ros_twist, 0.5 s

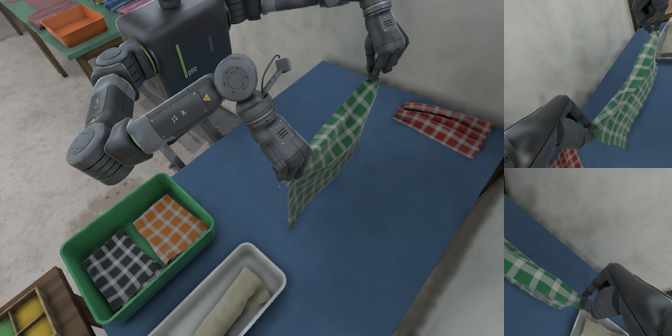R 568 -182 277, -5 -1 -100, 100 0 -5, 0, tips 15 37 125, 17 52 126, 6 45 64, -10 42 57, -22 41 52. L 564 168 300, 1 0 -100, -88 47 0, 0, tips 16 -40 125, 17 -51 126, 6 -45 64, -10 -42 57, -21 -42 52. Base. Camera 778 -454 740, -48 39 -79, 74 66 -12

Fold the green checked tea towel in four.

right_twist: {linear: {x: 0.097, y: 0.000, z: 0.005}, angular: {x: 0.00, y: -0.06, z: 0.00}}
right_gripper: {position: 0.000}
right_thumb: {thumb_x: 0.000, thumb_y: 0.000, thumb_z: 0.000}
right_index: {index_x: 0.000, index_y: 0.000, index_z: 0.000}
right_middle: {middle_x: 0.000, middle_y: 0.000, middle_z: 0.000}
right_ring: {ring_x: 0.000, ring_y: 0.000, ring_z: 0.000}
right_little: {little_x: 0.000, little_y: 0.000, little_z: 0.000}
left_twist: {linear: {x: 0.104, y: -0.001, z: 0.006}, angular: {x: 0.00, y: 0.02, z: 0.00}}
left_gripper: {position: 0.000}
left_thumb: {thumb_x: 0.000, thumb_y: 0.000, thumb_z: 0.000}
left_index: {index_x: 0.000, index_y: 0.000, index_z: 0.000}
left_middle: {middle_x: 0.000, middle_y: 0.000, middle_z: 0.000}
left_ring: {ring_x: 0.000, ring_y: 0.000, ring_z: 0.000}
left_little: {little_x: 0.000, little_y: 0.000, little_z: 0.000}
cmd_vel: {linear: {x: 0.000, y: 0.000}, angular: {z: 0.000}}
